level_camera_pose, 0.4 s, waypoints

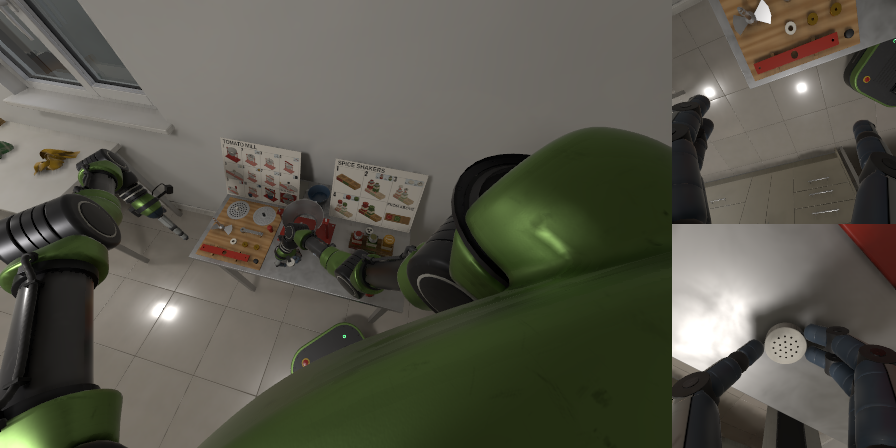R -210 985 374, 0 100 0, 87 0 48, 37, tips 0 -28 145, 12 27 146, -12 27 147. L -562 662 389, -2 100 3, 78 3 -63, 126, tips 0 75 145, 12 -74 147, -12 -74 147. Base. Camera 1802, 0 86 51, 100 0 0
R447746343500600500587500548037t500500500i500500500m500500500 L360666347498600503578503437126t500500500i500500500m500500500 B500500500

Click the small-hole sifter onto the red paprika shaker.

R447746343500600500588500548018t500506498i500496499m500495498 L360665347 B499500500
